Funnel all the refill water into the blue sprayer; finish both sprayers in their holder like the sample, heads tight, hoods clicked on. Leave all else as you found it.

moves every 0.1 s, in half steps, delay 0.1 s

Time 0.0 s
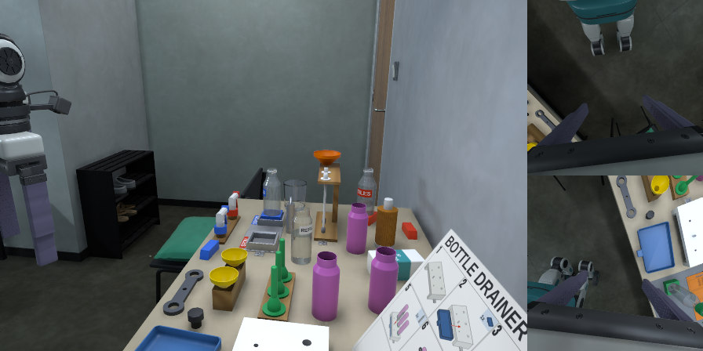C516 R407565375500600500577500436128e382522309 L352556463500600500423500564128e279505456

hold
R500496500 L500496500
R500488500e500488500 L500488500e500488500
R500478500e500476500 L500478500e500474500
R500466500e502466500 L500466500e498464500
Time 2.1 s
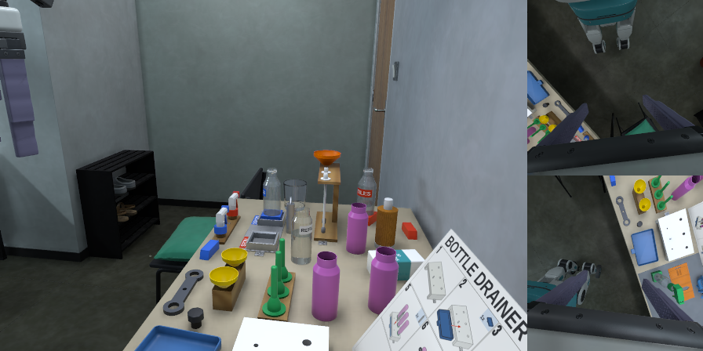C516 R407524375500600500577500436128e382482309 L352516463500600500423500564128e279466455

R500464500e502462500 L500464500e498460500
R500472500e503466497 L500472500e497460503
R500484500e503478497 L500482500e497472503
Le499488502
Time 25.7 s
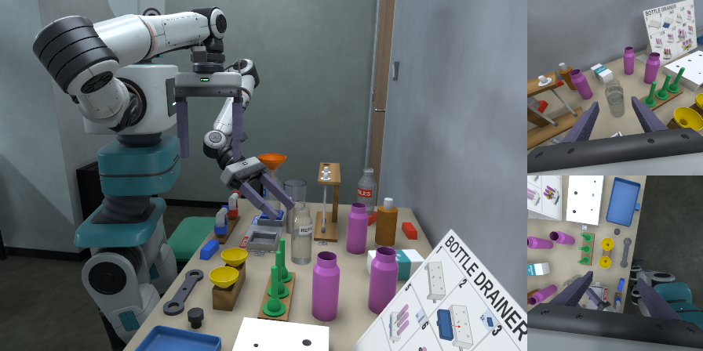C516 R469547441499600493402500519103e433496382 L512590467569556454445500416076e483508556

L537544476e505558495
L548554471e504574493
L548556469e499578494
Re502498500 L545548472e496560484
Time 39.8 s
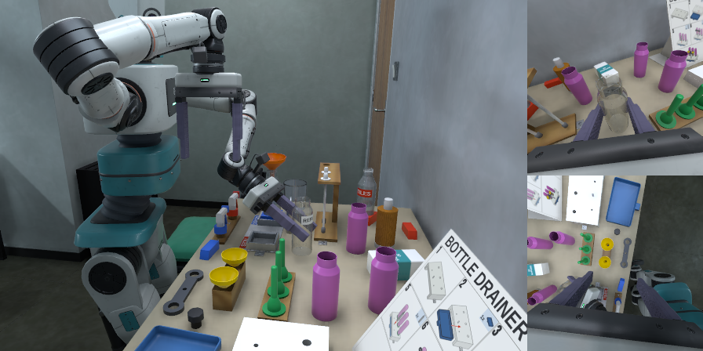C516 R469547441499600493402500519103e433496382 L527603458574556463455501411050e482532551

L496528501
hold
L500504500
hold
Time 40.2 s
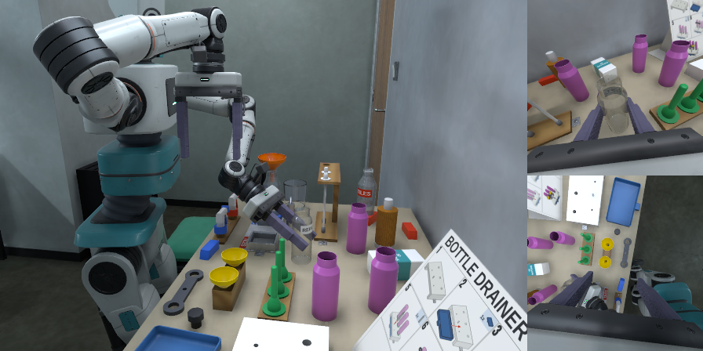C516 R469547441499600493402500519103e433496382 L526606459574556462454500411050e481534551

hold
L500504500500500502521
hold
hold
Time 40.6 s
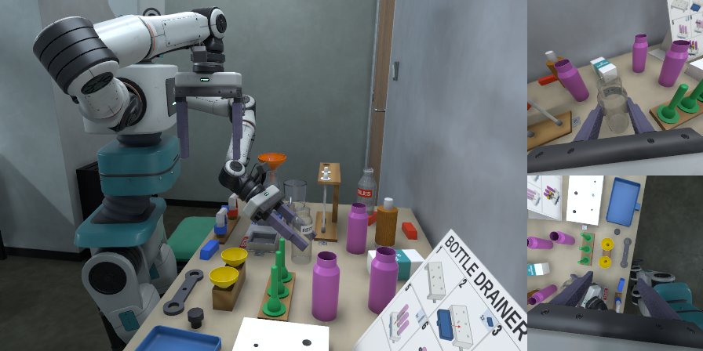C516 R469547441499600493402500519103e433496382 L526606459574556462454500411050e481534551

hold
hold
hold
L492492502
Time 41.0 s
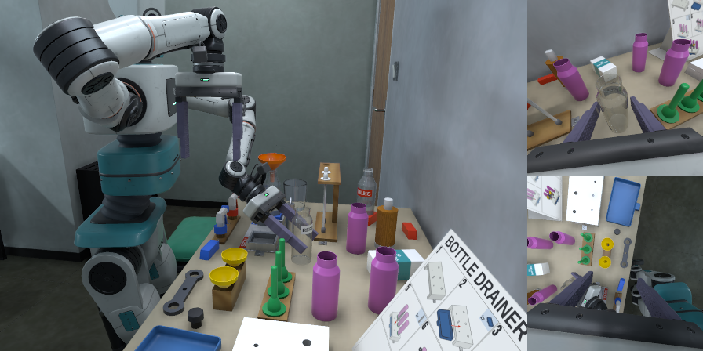C516 R469547441499600493402500519103e433496382 L526607459573556462454500411071e481534551

L484482508
L467464517
L447444526e512462522
L442436531e512452524
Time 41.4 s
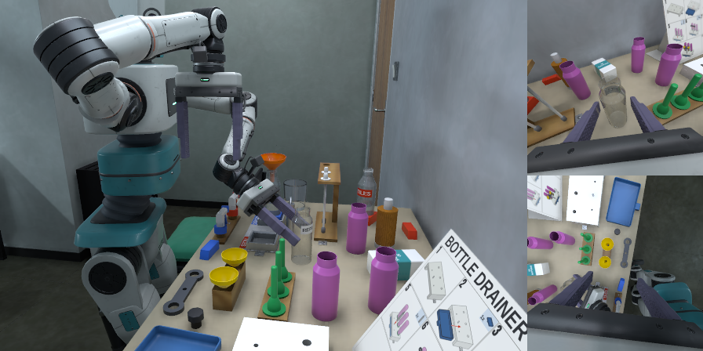C516 R469547441499600493402500519103e433496382 L517597463573556462454500411071e483529555

L447438528e509456520
L463434526e507456521
L482420525
L501412535
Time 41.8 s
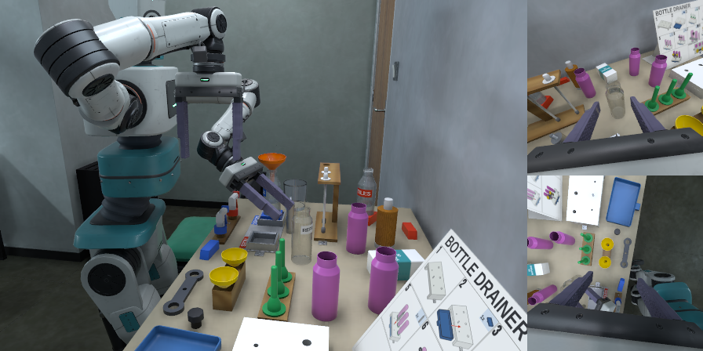C516 R469547441499600493402500519103e433497382 L511581469573556462454500411071e485519560

L517418551
L533430566e501450578
L546446577e496456590
L558462580e490464599
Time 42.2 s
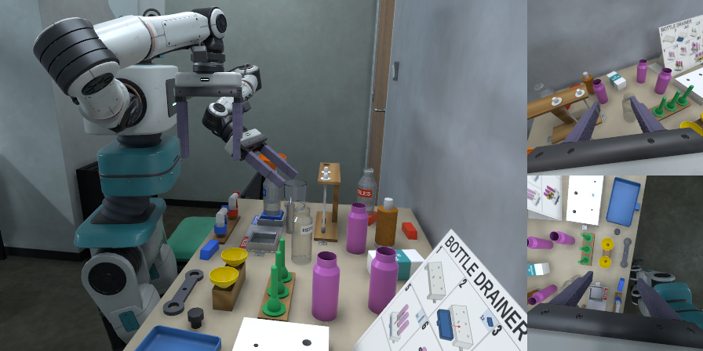C516 R469547441499600493402500519103e433496382 L517568482573556462454500411071e485508577

L564474581500502502500e483476595
L569482577503504503500e479482594
L573490574505508505500e474482585
L578494571506510507500e472480569
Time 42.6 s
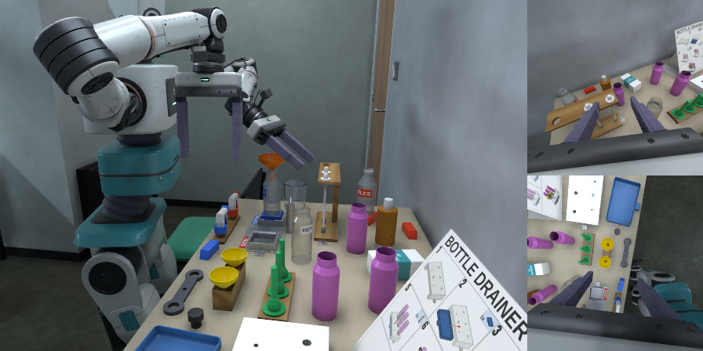C516 R469547441499600493402500519103e433496382 L532564499571559461451501413071e481503597

L583496566506510509500e475480554
L586496561506512509500e480480534
L587496556506512509500e486480518
L589498552506512509500e495488503
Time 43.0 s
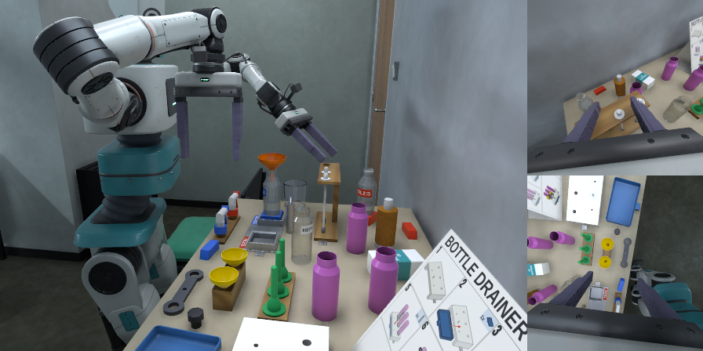C516 R469547441499600493402500519103e433496382 L550563512563565458444501417071e476499606

L592498547504512507500
L593504542504512507500
L593514540506512507500
L574520531503510503500
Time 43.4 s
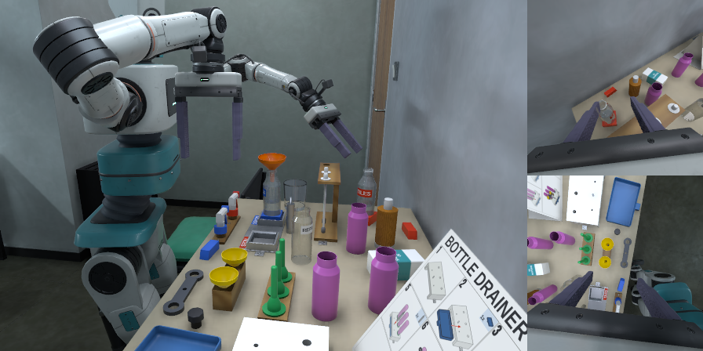C516 R469547441499600493402500519103e433496382 L571564522555570455436500423071e479505603

L546528519
L523522509
L509510502502500500500
hold
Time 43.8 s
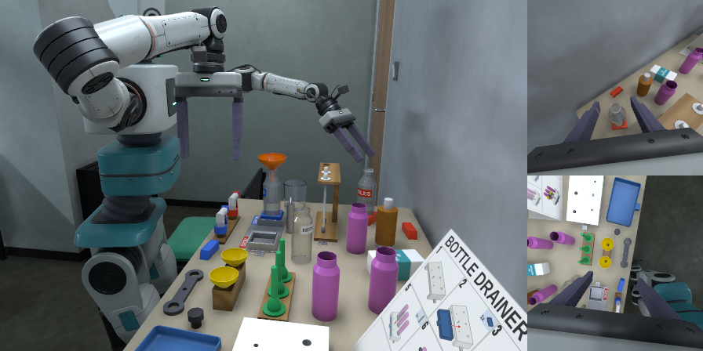C516 R469547441499600493402500519103e433496382 L578568524553571454435500424071e481511600

hold
hold
hold
L503512497500500500492
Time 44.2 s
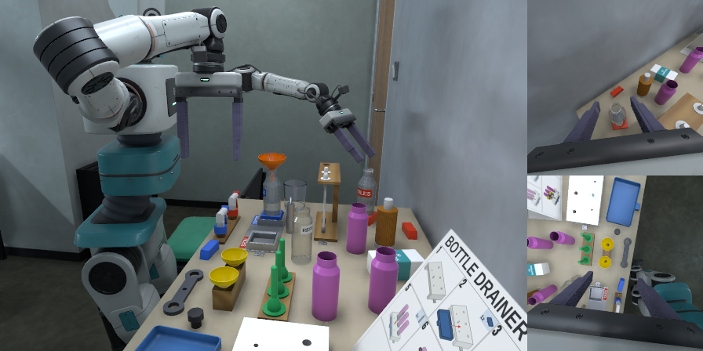C516 R469547441499600493402500519103e433496382 L578568524553571454435500424071e481511599

L509528496
L512540491500498500500
L512540491
L508534492
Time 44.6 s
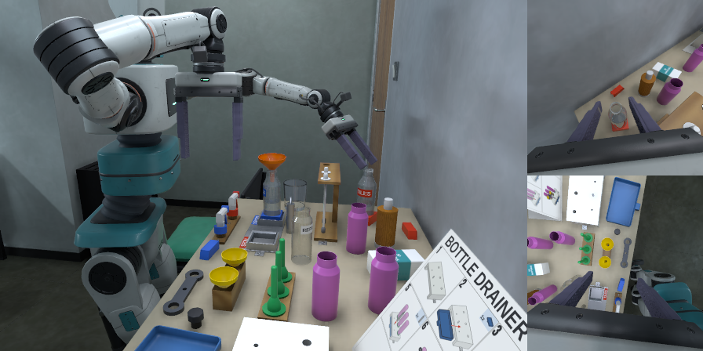C516 R469547441499600493402500519103e433496382 L580576523554571454435500424063e483516596

L507522496
L503512497
hold
hold
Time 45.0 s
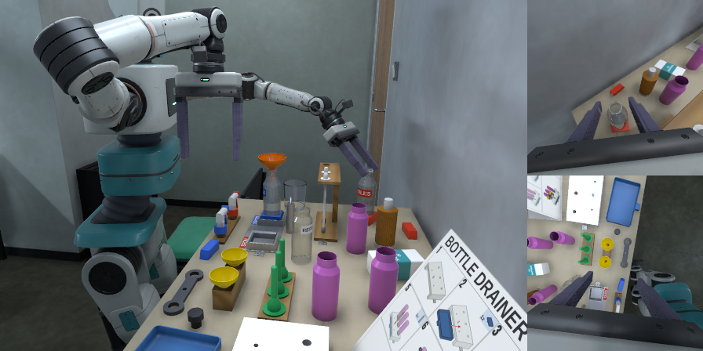C516 R469547441499600493402500519103e433496382 L581579522554571454435500424063e483518595

hold
hold
L500500500500500500462
hold
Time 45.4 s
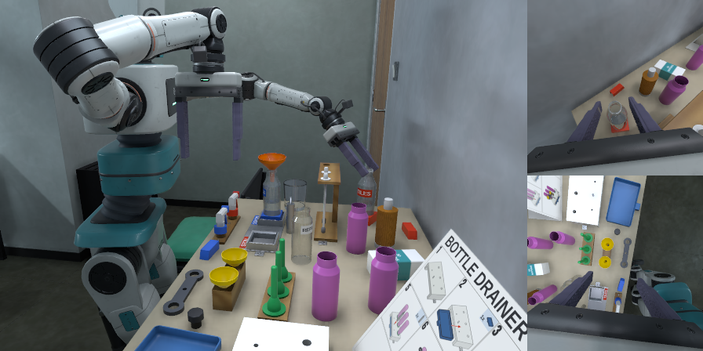C516 R469547441499600493402500519103e433496382 L581579522554571454435500424063e483518595

hold
hold
hold
hold
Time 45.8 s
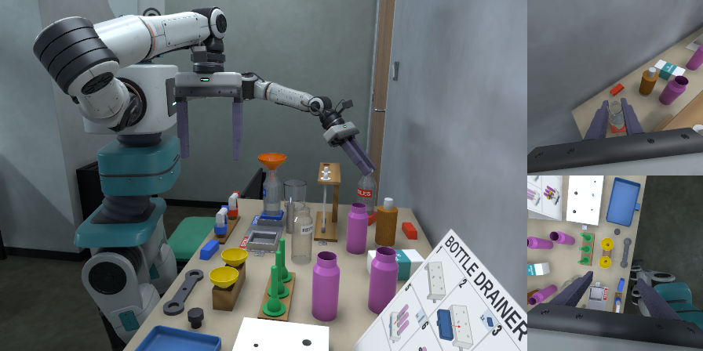C516 R469547441499600493402500519103e433496382 L581579522554571454435500424028e483518595

L500492500500500500496
L500478500
L500452500
L500426500
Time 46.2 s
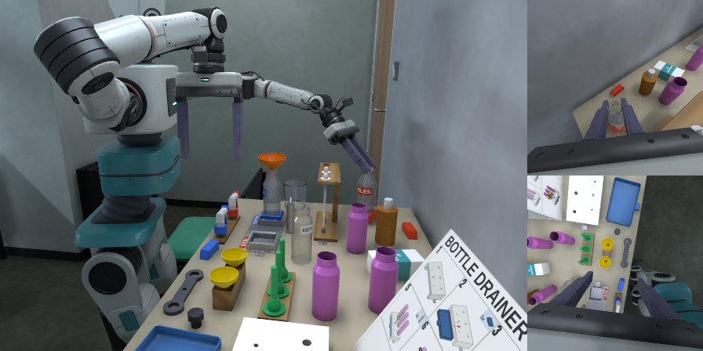C516 R469547441499600493402500519103e433496382 L581574522554571454435500424028e483515595

L498408500
L498396500
L496392499
L491392498
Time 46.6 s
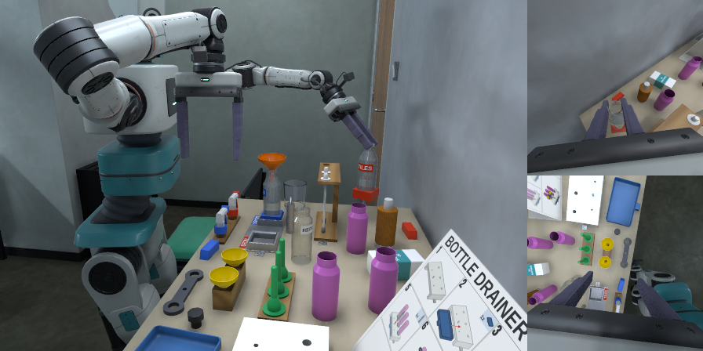C516 R469547441499600493402500519103e433496382 L580553522554571454435500424028e482505595

L485392498
L479394497e485444498
L472396497
L461402493
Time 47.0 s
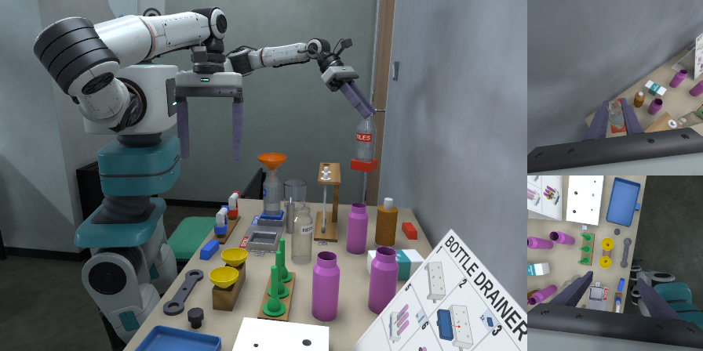C516 R469547441499600493402500519103e433496382 L576530522554571455435500424028e478494595

L443414488500502500500
L424434484500504500500
L408462480498512500500
L400492472498522500500
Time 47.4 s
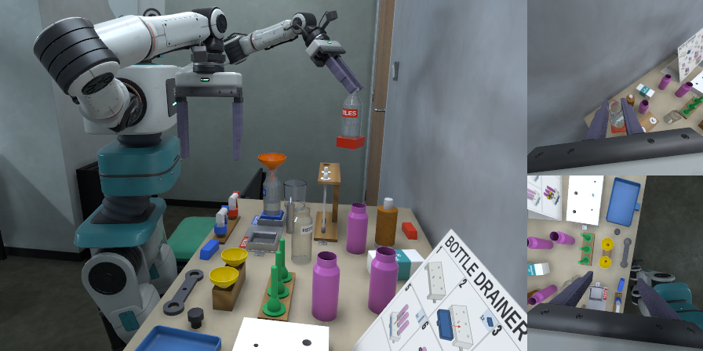C516 R469547441499600493402500519103e433496382 L560515518552571452432500426028e472485601

L398518466500532500500
L401536461500536500500e488516540
L404544456500538500500e495522530
L406548454500538502500e503528520
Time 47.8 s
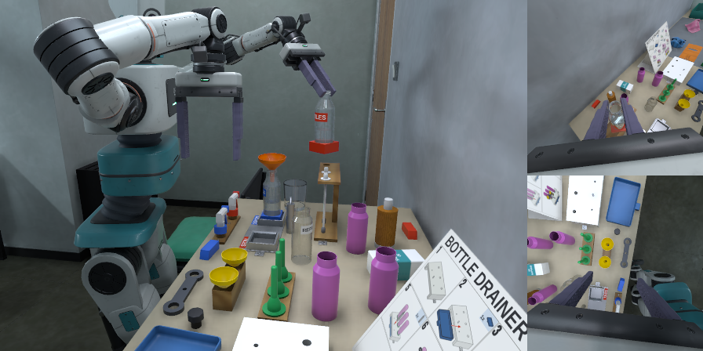C516 R469547441499600493402500519103e433496382 L538521510539570441416501445028e469488610

L409548451500538502500e509530510
L412548446500538502500e515530500
L416552445500538500500e519532493
L419554442498538500500e521532486
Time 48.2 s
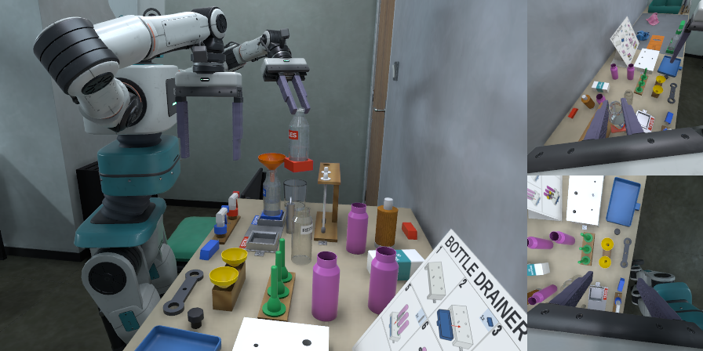C516 R469547441499600493402500519103e433496382 L519532499521571433404501471028e472494611

L424560443499538502500
L428566446500538502500
L438574450500538500500
L445582456500536500500
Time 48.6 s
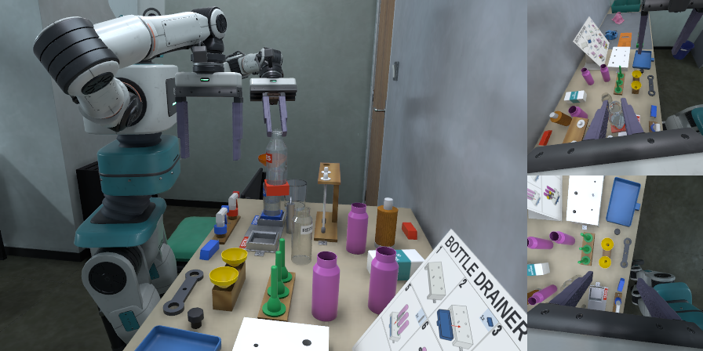C516 R469547441499600493402500519103e433496382 L503547487500571429400500499028e478503605

L458586465500530500500
L471588476500524500500
L484574487500514500500
L493552496500506500500
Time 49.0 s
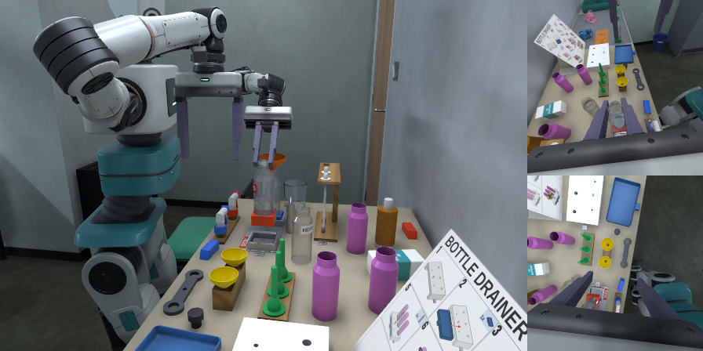C516 R469547441499600493402500519103e433496382 L496565481487571430402500518028e482516600

L498528500
hold
hold
hold
